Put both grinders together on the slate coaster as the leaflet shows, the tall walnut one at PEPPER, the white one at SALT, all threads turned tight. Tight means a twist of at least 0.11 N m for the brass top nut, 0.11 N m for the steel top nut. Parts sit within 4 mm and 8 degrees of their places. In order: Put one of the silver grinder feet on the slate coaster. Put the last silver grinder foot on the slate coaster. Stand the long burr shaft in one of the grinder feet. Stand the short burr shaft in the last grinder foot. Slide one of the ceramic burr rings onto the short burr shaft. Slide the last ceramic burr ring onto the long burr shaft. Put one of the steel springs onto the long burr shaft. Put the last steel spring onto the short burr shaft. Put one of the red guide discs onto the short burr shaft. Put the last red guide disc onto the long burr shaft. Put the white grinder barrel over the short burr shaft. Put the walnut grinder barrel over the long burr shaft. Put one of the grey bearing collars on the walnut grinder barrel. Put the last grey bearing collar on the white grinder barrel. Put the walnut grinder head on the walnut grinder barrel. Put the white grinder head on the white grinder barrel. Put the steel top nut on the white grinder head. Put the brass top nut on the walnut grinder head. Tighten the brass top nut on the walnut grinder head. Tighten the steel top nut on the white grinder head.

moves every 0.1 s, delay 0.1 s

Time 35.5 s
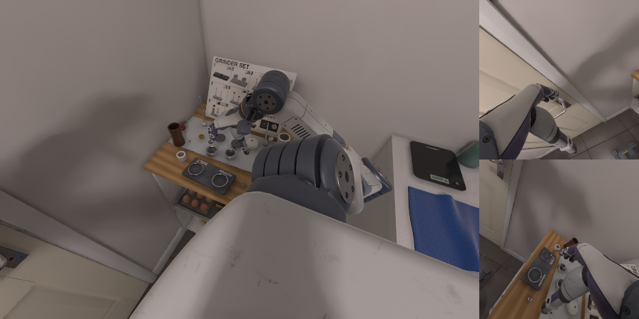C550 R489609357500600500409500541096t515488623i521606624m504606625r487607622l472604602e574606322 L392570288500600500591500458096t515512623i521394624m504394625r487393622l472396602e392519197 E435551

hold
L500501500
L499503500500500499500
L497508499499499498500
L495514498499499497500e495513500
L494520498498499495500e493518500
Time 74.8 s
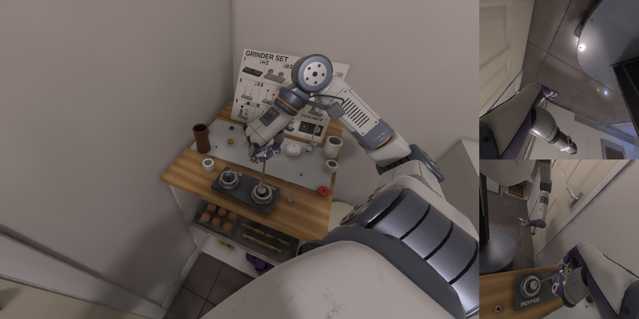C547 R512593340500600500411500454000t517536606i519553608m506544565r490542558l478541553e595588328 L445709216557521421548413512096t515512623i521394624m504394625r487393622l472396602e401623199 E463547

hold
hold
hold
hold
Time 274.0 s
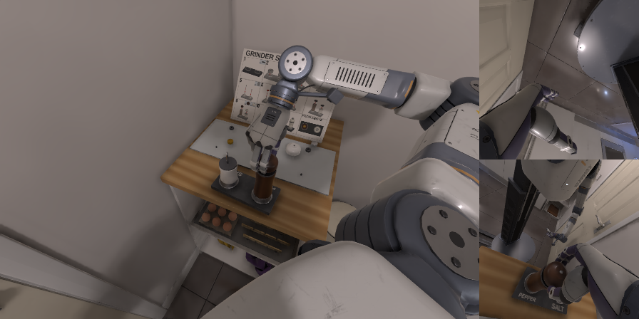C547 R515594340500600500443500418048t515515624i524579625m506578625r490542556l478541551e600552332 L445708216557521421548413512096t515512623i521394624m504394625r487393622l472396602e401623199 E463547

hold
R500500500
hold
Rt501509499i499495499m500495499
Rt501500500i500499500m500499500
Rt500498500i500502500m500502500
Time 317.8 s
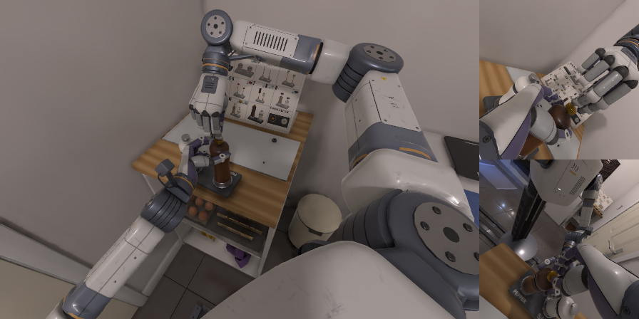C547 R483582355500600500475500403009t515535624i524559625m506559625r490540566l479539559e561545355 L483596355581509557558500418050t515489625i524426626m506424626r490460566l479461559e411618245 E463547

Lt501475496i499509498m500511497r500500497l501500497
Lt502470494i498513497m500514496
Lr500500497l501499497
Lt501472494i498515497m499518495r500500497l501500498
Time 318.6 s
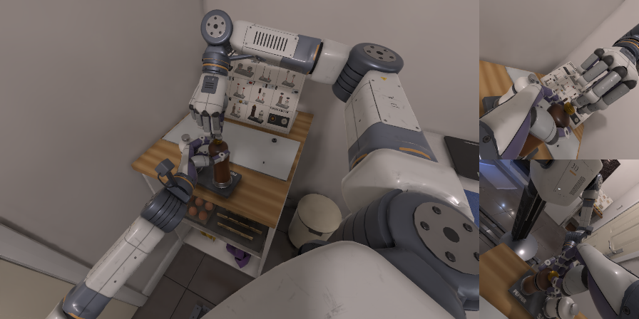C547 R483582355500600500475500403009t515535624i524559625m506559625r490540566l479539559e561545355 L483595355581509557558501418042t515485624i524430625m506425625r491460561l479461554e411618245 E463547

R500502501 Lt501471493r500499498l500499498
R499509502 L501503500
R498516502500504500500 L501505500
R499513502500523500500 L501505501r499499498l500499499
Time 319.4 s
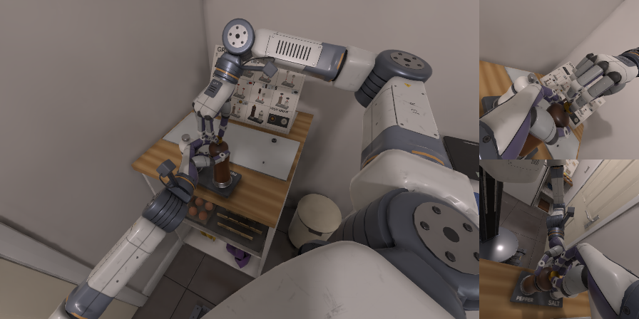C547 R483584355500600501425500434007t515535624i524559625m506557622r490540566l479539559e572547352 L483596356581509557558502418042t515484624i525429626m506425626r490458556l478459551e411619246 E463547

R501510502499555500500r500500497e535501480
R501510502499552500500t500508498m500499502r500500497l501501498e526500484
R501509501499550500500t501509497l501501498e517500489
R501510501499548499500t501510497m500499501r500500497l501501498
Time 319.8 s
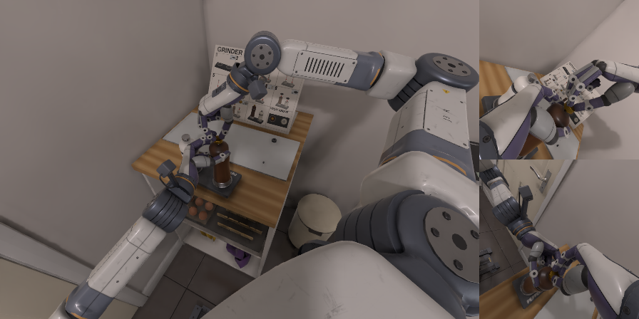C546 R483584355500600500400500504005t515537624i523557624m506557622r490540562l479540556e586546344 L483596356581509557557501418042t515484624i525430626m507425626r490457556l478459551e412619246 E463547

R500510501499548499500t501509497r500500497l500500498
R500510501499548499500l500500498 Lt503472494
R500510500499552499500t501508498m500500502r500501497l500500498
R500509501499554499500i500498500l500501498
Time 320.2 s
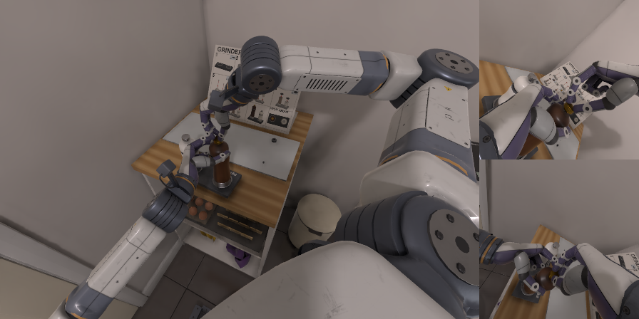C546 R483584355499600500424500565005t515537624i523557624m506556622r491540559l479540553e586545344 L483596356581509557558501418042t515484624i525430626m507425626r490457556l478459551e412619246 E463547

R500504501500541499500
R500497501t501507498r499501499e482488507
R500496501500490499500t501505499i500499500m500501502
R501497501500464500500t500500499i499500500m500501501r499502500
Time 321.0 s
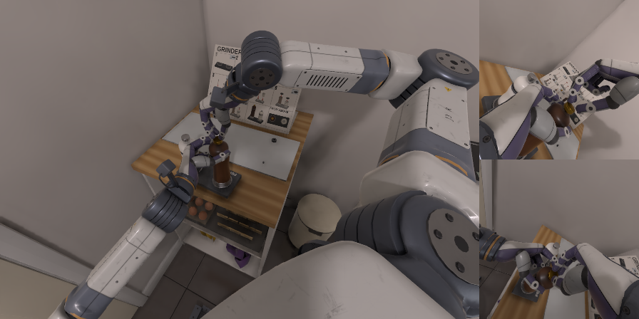C547 R483583354501600500412501547008t515535624i523558625m506559625r490540564l479539558e586545344 L483596355581509557558501418042t516484624i525430625m507426626r490457556l478459551e411619245 E463547

R499500502500450501500r500500501e497501502
R500500502499449501500
R500500502499447501500e479505514
R499501502500445500500
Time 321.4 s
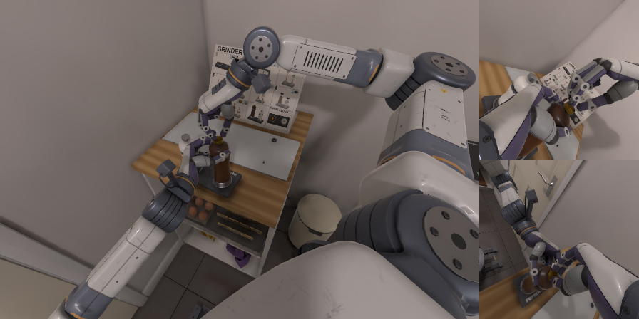C547 R483583355501600500402500479009t515534624i523559625m506559625r490540566l479539559e585546344 L483596355581509557558501418042t516484624i525430625m507426626r490457556l478459551e412619245 E463547

R498501502500442500500
R498500501500441500500
R499500501500441500500e449498519
R499505501500455500500
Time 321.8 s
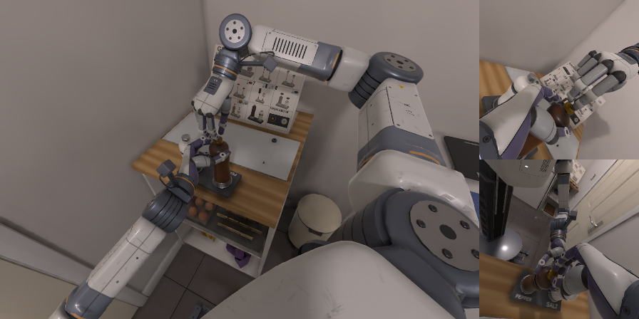C547 R483583355500600500448500415009t515534624i523559625m506559625r490540566l479539559e570548352 L483596355581509557558501418042t516484624i525430625m507426626r490457556l478459551e412619245 E463547

R500512501500478499500
R501513500500508499500
R502512502500536498500
R503512504501553498500i501503501e548503483
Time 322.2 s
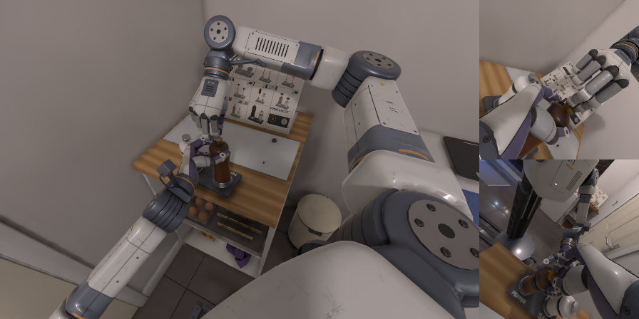C546 R483584355499600499463499407008t515534624i523556624m506558625r490540566l479539559e562549356 L483596356581509557558501418042t516484624i525430626m507425626r490457556l478459551e412619246 E463547

R503512504501560499500i501504501m500501501e550501479
R502512503500560499500i501505502e547499477
R502511503500557499500
R502511502500554499500i501506503m501501502
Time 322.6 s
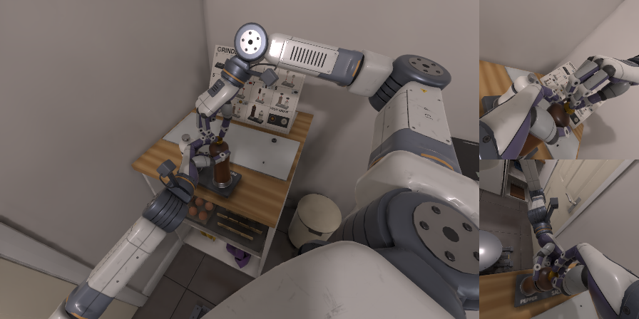C546 R483584355500600500408499461009t515534625i524557625m506558624r490540566l479539559e580548349 L483596356581509557557501418042t516484624i525430626m507425626r490457556l478459551e412619246 E463547

R502510501500551499500t500501500i500502501
R502510500500550499500i500499499m501502503
R501510500499549499500i499497499m500503504
R501510500499550500500
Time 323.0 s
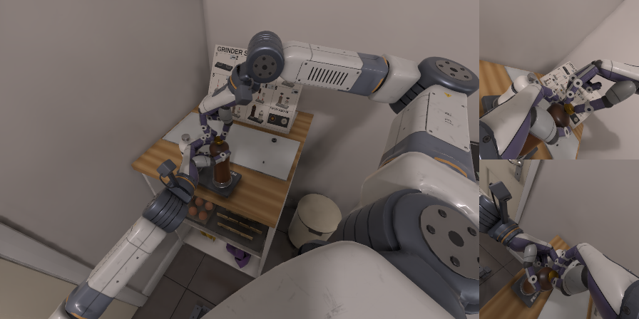C546 R483584355500600501405500530011t515533625i524560626m507558623r490540566l479539559e588548344 L484595355582509557557501418042t516484624i525430625m507426626r490457556l478459551e412619246 E463547

R500510500499552499500t501502499m500504504e481490512
R500511500499554499500t501503499
R499507500499546499500m500505504
R499500500500527499500m500506505
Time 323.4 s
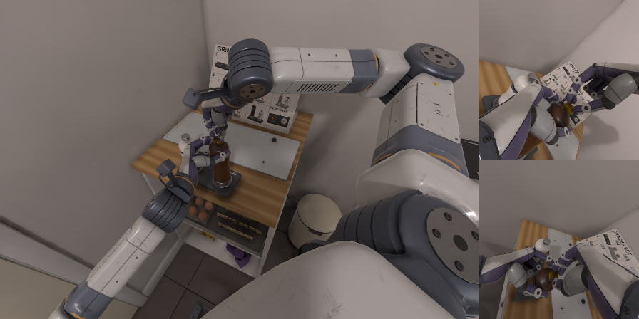C546 R483584355499600500447499585010t514533624i523559626m506557624r490540566l479539559e581543347 L483595355581509557557501418042t516484624i525430625m507426626r490457556l478459551e411619246 E463547

R500497500500500499500
R501498501499472500500 Lt500472493
R502498501499454500500t500499500m500498498
R502498502500448501500m500497497e531512483
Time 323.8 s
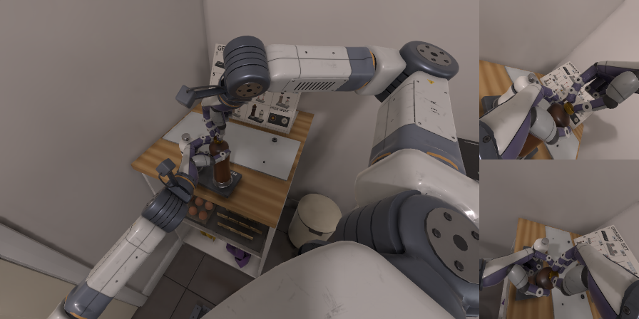C547 R483583354501600499438501579010t515536624i523559626m506563629r490540566l479539559e579543348 L484595355582509557557501418042t516484624i525430625m507426626r490457556l478459551e412618245 E463547

R500499502501449501500m500497497
R499500502500450502500
R499500502500451502500
R500500503500450501500e491500506
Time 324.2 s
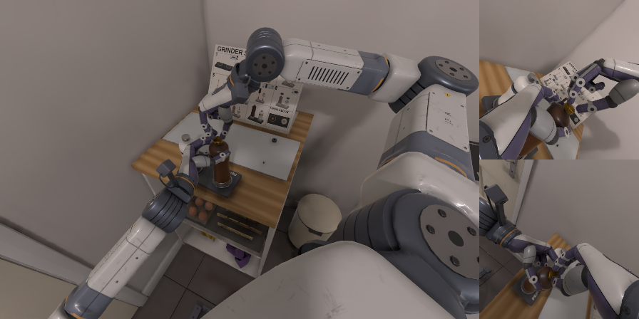C547 R483583355501600500402501519009t515535624i523559626m506559625r490540566l479539559e587547343 L483596355581509557557501418042t516484624i525430625m507426626r490457556l478459551e412619245 E463547

R500500502500448501500
R499500502500446501500
R499501501500443500500
R498501501500441500500e455499521
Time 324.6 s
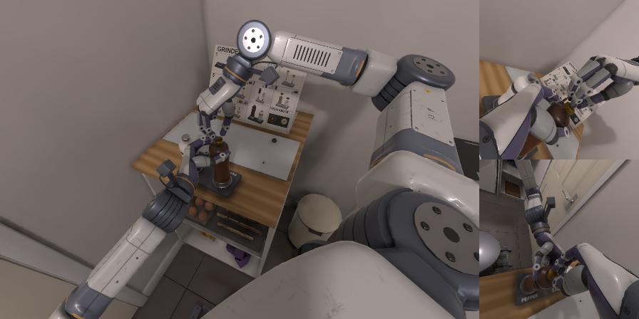C547 R483583355500600500414500448009t515535624i523559626m506559625r490540566l479539559e581548347 L483596355581509557558501418042t516484624i525430625m507426626r490457556l478459551e412619245 E463547

R498501501500441500500
R499501501500449500500e455495515
R499501500500470499500
R500500500500489499500
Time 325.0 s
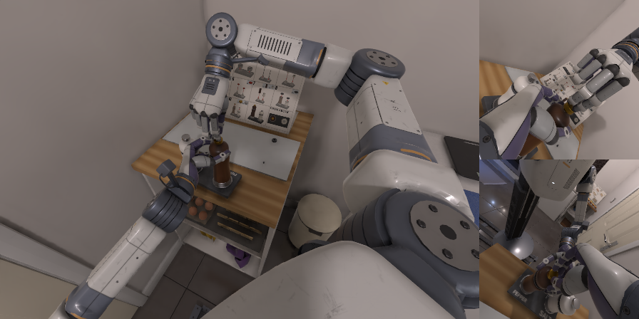C547 R483583355499600500472499404009t515535624i523559626m506559625r490540566l479539559e563548355 L484596355581508557558501418042t516484624i525430625m507426626r490457556l478459551e412619245 E463547

hold
hold
hold
hold
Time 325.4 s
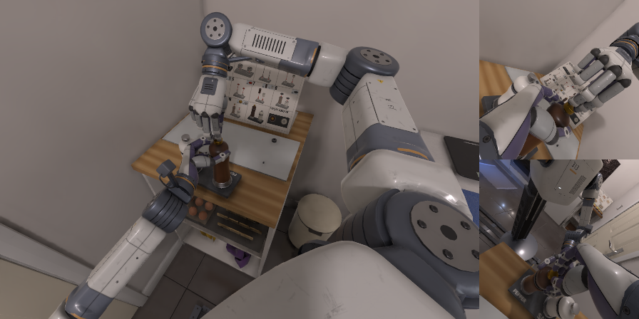C547 R483583355500600500475500403009t515535624i523559626m506559625r490540566l479539559e560547355 L483596355581509557558501418042t516484624i525430625m507426626r490457556l478459551e412619245 E463547

hold
R500501502
hold
hold
hold
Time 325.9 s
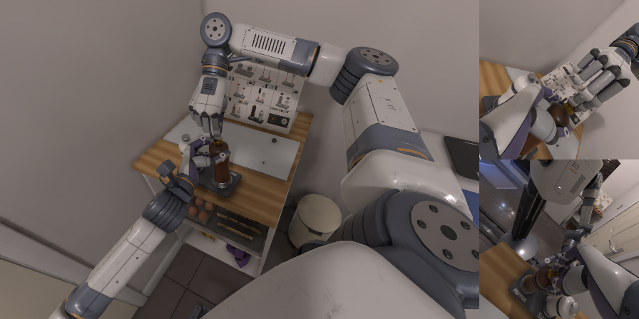C547 R483583356500600500475500403009t515535624i523559626m506559625r490540566l479539559e560547355 L483596355581509557557501418042t516484624i525430625m507426626r490457556l478459551e412619245 E463547

R500508500
R500514500500504500500
R501514501500523500500e522504494
R501513503500544499500i501503501m500501501e540502487
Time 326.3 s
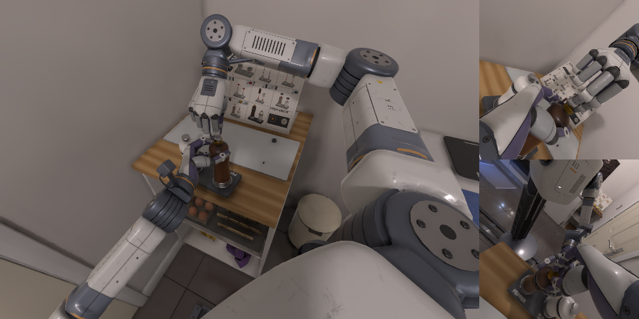C547 R483584355499600500474499403008t515535624i523557625m506558625r490540566l479539559e561548356 L483596356581509557558501418042t515484624i525430625m507425626r490457556l478459551e412619246 E463547

R502513505500557499500e550502481
R502513504500559499500i501505501e547503479
R502512503500558499500i501506502m500502502e544504478
R502512503500556499500i501507502e535502480
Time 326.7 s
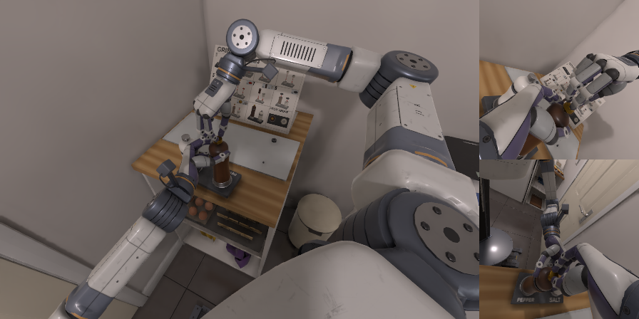C546 R482584355500600500418500442007t515535624i523556624m506558624r490540566l479539559e577547350 L483596356581509557558501418042t514484624i525430625m507425626r490457556l478459551e411619246 E463547

R502512503500553499500m500503503
R502511501500550499500i500499500m500504504
R502511501499549499500m500505504
R501511501499548499500t500501501m501506505 Lt503473494i497514496m499519493
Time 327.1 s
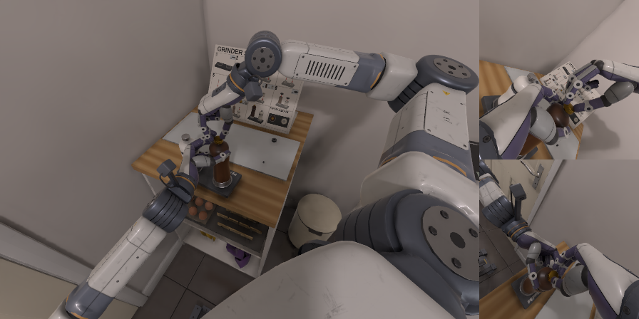C546 R483584355500600501401500512010t515534624i524562626m506556623r490540566l479539559e587547344 L483595356581509557557501418042t515484624i525430625m507425626r490457556l478459551e412619246 E463547

R501511501499549499500m501507505
R500511500499551499500e476489514
R500511500499553499500t500502500i500499500m500508505e464486519
R500506500499541499500e467487516
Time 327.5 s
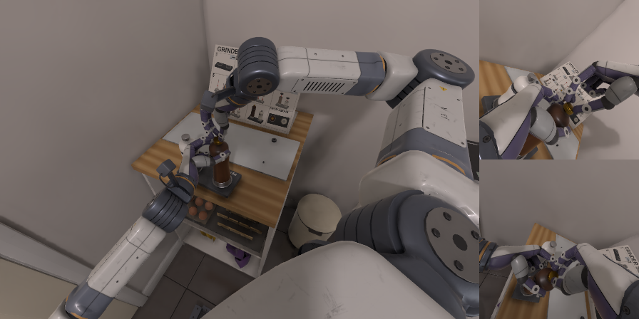C546 R483584355499600501430499572009t514534625i524560626m506557624r490540566l479539559e583544346 L483595356581509557557501418041t516484624i524430625m506426626r490457556l478459551e412619246 E463547

R500499500m500508505e482492508
R501497501499491499500t502501500e508499496
R501497502499464500500t502500500m500497499
R502499501500451500500m500495497
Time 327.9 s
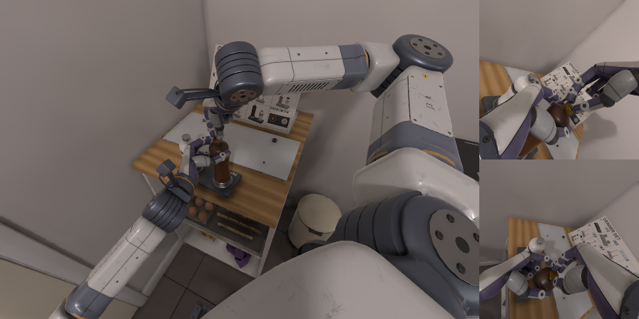C547 R483584354500600500458500591011t514535625i524559626m506564628r490540566l479539559e577541349 L484595355582508557557501418041t516484624i524430625m506426626r490457556l478459551e412619245 E463547

R501500502500448501500t500499500m500495497
R500500502500449501500
R500500502500450501500
R500500502500450501500 Lt500472493m500517493
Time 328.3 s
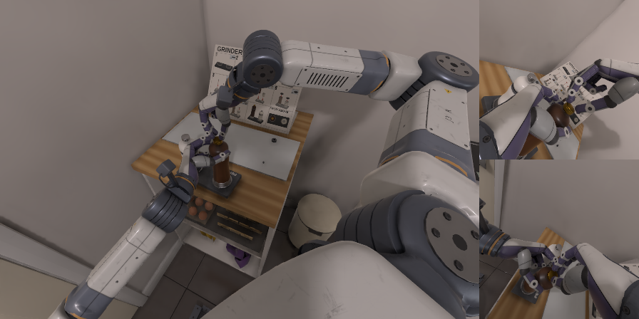C547 R483583355501600500408501539009t515535625i524559626m506559626r490540566l479539559e587546343 L483596355581509557557501418041t516484624i524430625m506426626r490457556l478459551e412619245 E463547

R500500502500449501500
R499501502499448501500
R498501502499445500500
R498501502500443500500
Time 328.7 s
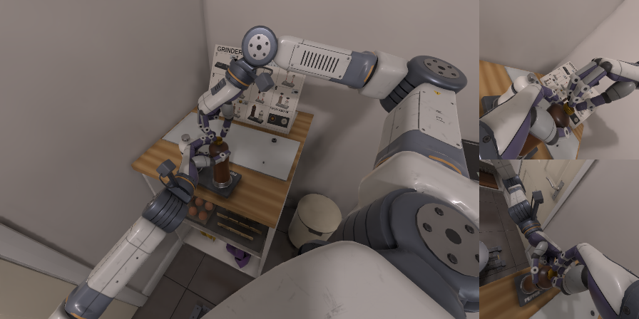C547 R483583355500600500405501469010t515534625i524559626m506559626r490540566l479539559e583548346 L483596355581509557558501418041t516485624i524431625m507426625r490457556l478459551e412619245 E463547

R499501501500441500500
R499501501500441500500e449500519
R499505501500455500500
R499512501500477500500
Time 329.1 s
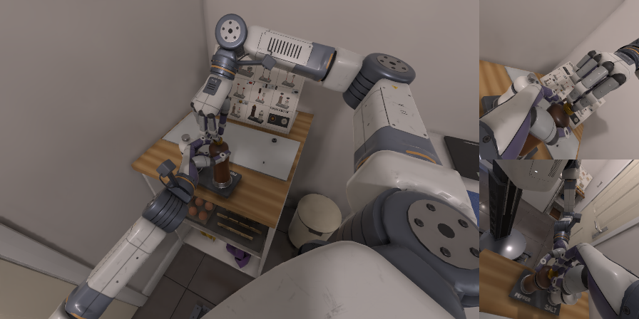C547 R483583355500600500456500410010t515534625i524559626m506559626r490540566l479539559e565549354 L483596355581509557558501418041t516485624i524431625m507426625r490457556l478459551e412619245 E463547

R501514501500508499500
R503514502501536498500e532502490
R503513504501554498500i500502500e548502483
R503512504500559498500i500502500e551502479
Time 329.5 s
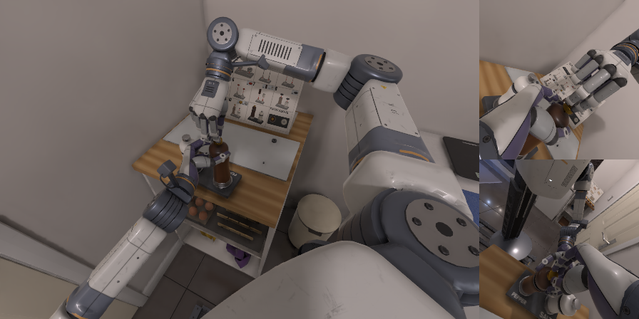C546 R482585355499600500455499411009t515534625i524558625m506558624r490540566l479539559e566550355 L483596356581508557558501418041t514484624i524430625m507426625r490457556l478459551e412619246 E463547

R503511503500559499500t500501499e545501478
R503511503500556499500m500502503e538499479 Lt503472494i498513497
R502511502500554499500
R502511502499552499500
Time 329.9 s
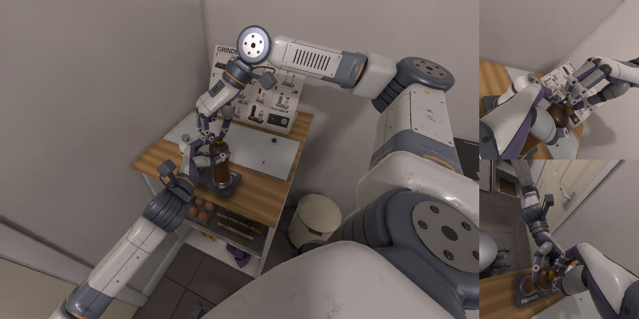C546 R483584355500600500405500470010t515534624i524559625m506558623r490540566l479539559e583549347 L484596356582508557557501418041t514484624i524431625m507426625r490457556l478459551e412619246 E463547

R502511501499550499500m500503504
R501510501500549499500m500504505
R501510501500550499500i500499500m500505505
R500511500499552499500t500503499m500506505e481491512
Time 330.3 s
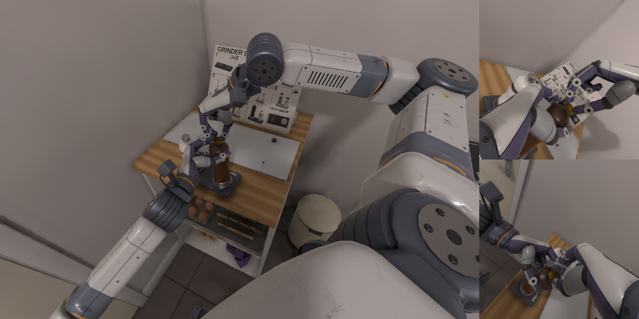C546 R483584355500600500408500538010t515533624i524560625m506556623r490540566l479539559e587548344 L483596356581509557557501418041t515484624i525431625m507426625r490457556l478459551e412619246 E463547

R500511500499554500500t500504500m501507506
R500507500500546500500m501508506
R500501500500527499500t500505499m501509506
R500498501499500499500t501504499m501509505
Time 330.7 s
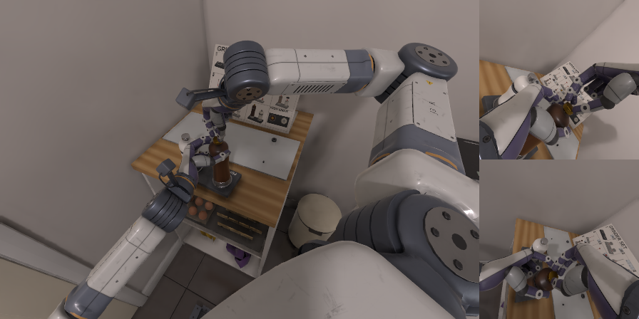C546 R483583355499600501453499588009t514533625i524559625m506556624r490540566l479539559e577543349 L483595356581508557558501418041t515484624i525431625m507426625r490457556l478459551e412619246 E463547

R501499501499471499500m500508504
R501498502500454500500t500499500m500498498
R502499501500449501500t500498500m499495496
R500499502500450502500e522508487
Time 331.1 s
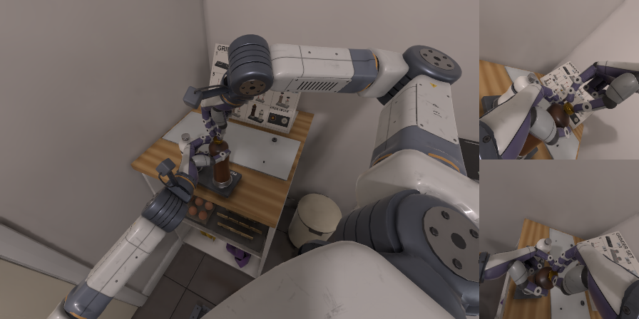C547 R483583354501600499438501578010t515537624i524559625m507565629r490540566l479539559e582545346 L484595355582508557557501418041t516485624i525431625m507426625r490457556l478459551e412618245 E463547

R499500502500450502500m500497498
R499499502500451501500
R500500502500450501500t500499501
R500500502500448501500e480500512
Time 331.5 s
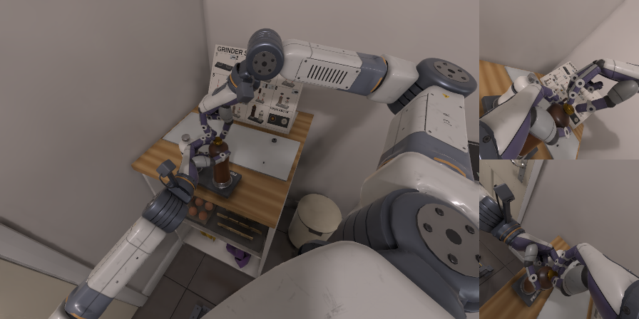C547 R483584355501600500402501519009t515535624i524559625m506559625r490540566l479539559e587548344 L483596355581509557557501418041t516485624i525431625m507426625r490457556l478459551e412619245 E463547

R499501502500446501500
R499501501500443500500
R499501501500441500500e455501521
R498500501500441500500e451496519
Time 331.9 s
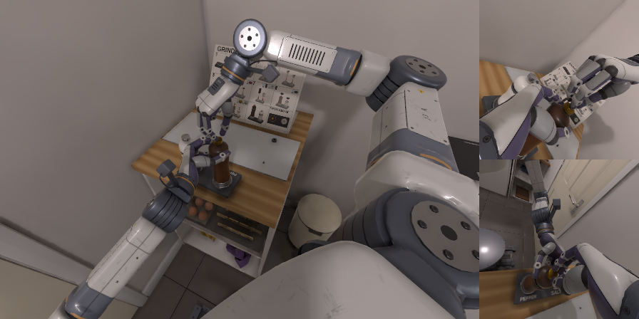C547 R483583355500600500420500440010t515534625i524559625m507559625r490540566l479539559e576549350 L483596355581509557558501418041t516485624i525431625m507426625r490457556l478459551e412619245 E463547

R498500501500449500500
R499500500500470499500e472495508
R500501500500489499500
hold
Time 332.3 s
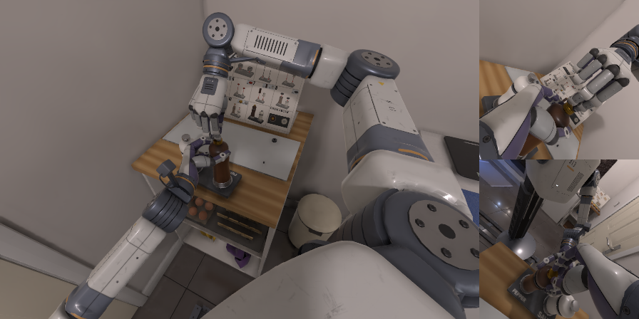C547 R483583355500600500474500403010t515534625i524559625m507559625r490540566l479539559e561548355 L484596355581508557558501418041t516485624i525431625m507426625r490457556l478459551e412619245 E463547

R501501501
hold
hold
R500507501
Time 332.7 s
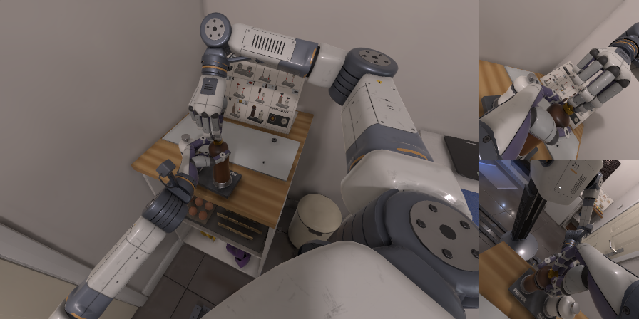C547 R483583355500600500476500403010t515534625i524559625m507559625r490540566l479539559e560547355 L483596355581509557558501418041t516485624i525431625m507426625r490457556l478459551e412619245 E463547

R501513500500503500500
R501514501500521500500m500501501
R502514503500543499500i500502501e538504488
R502513504500556499500m500504502e548501482
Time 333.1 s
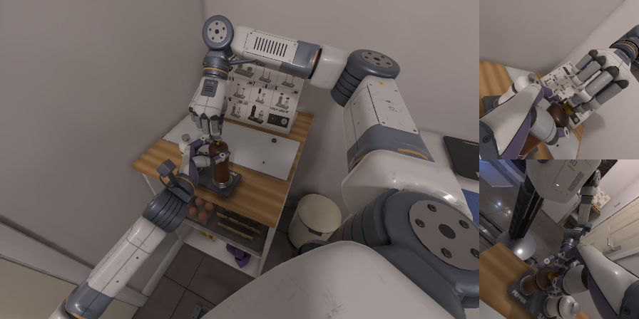C546 R483584355499600500466500406007t515534625i524556624m506556624r490540566l479539559e563548356 L483596356581509557558501418041t515484624i525431625m507426625r490457556l478459551e412619246 E463547

R503513504500559499500i500504502e550500478 Lt503472494i497513496m499518494
R502513503500558499500i500505502m500505503
R501513503500556499500m500505503
R501513503500553499500i500506502m500505503
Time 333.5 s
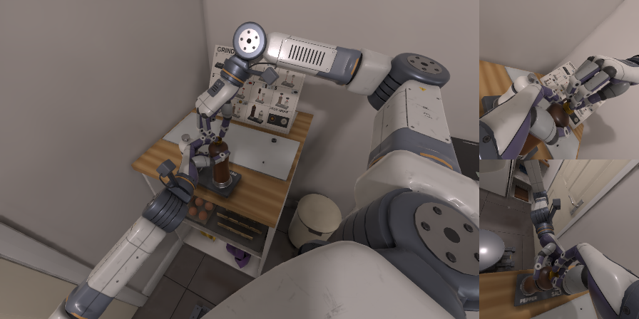C546 R483584355500600500409500458008t515534625i523557624m506557624r490540566l479539559e581548348 L483596356581509557558501418041t515484624i525430625m507425625r490457556l478459551e412619246 E463547

R502513502500550499500i501506502m500506503
R502512502500549499500
R501511500499549499500m501506505
R500509500499549499500i500498500m501500501
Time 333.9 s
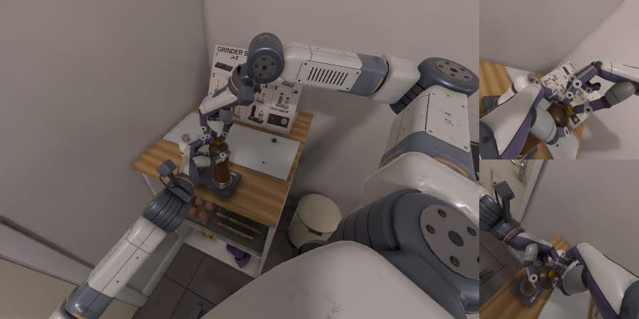C547 R483585355500600500402499519011t514534625i524562626m506558624r490540566l479539559e588548343 L483596356581509557557501418041t516484624i524430625m507426625r490457556l478459551e412619246 E463547

R499509500500552499500t503499500i499497499m500497498e475490515
R498508501500555499500t503498500i499495499e463484520
R498503501500541500500t504498501i499495499m500497498
R499496501i499495499m500498499
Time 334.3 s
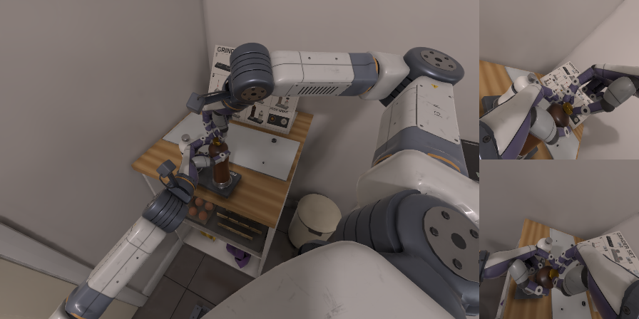C547 R483585355500600499445500583012t513535624i524563626m506561626r490540566l479539559e579544348 L483596356581509557558501418041t516484624i524430625m507426625r490457556l478459551e412619245 E463547

R500494502500490500500t505500501i499495499
R501496501500464500500i500496499
R502499501500451500500t500501500i500499500
R501500502501449501500t498501500i500501500
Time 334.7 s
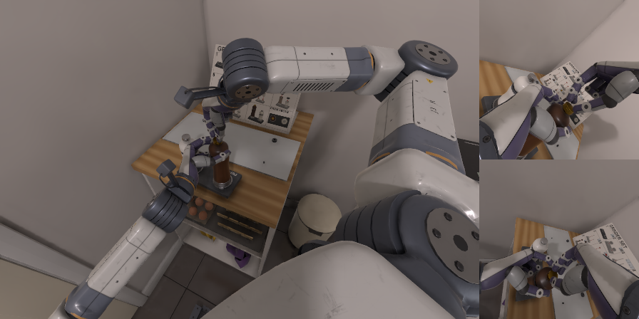C547 R483583354501600499441501581010t517534625i523558625m506559625r490540566l479539559e580543347 L484596355582509557557501418041t517484624i524431625m507426625r490457556l478459551e412619245 E463547

R500500502500450501500
R500500502500450501500e507503495
R500500502500450501500
R500500503500449502500
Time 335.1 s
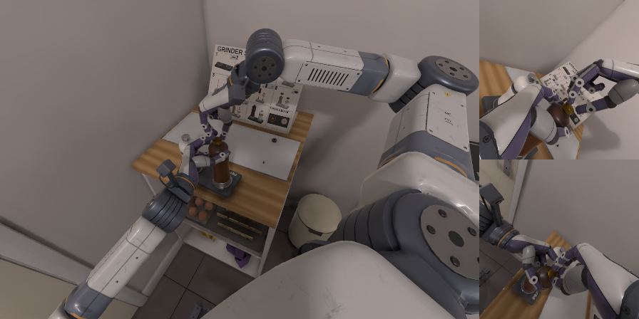C547 R483584355502600500403502523009t515535625i523558625m506559625r490540566l479539559e587547343 L483596355581509557557501418041t516484624i524431625m507426625r490457556l478459551e412619245 E463547

R499501502499447501500
R499500502499445501500
R498500501500442500500e459499521
R499501501500441500500
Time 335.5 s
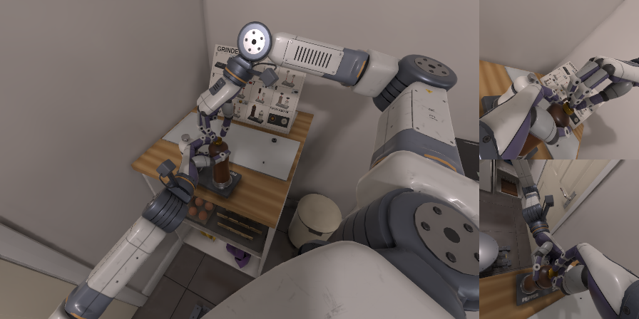C547 R483583355500600500412500452009t515535625i523559625m506559625r490540566l479539559e580548348 L483596355581509557558501418041t516484624i524431625m507426625r490457556l478459551e412619245 E463547

R499501501500441500500e449497519
R499506501500454500500
R499512501500477499500
R501514501500508499500
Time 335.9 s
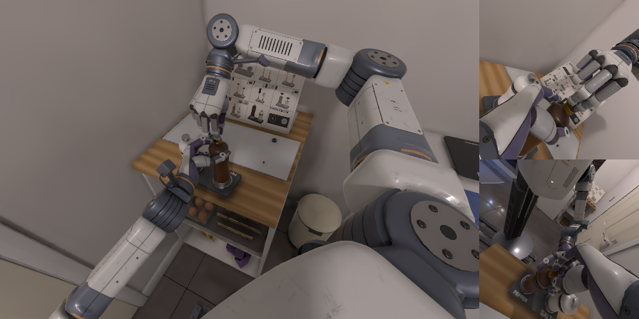C547 R483583355499600500470499405009t515535625i523558625m506559625r490540566l479539559e562547355 L484596355581508557558501418041t517484624i524431625m507426625r490457556l478459551e412619245 E463547

R503514502501536498500i501502501m500501501
R503513504501554498500i501504501e548503483
R502513505501559498500e550499479
R502513504500560499500i501505502m500502502
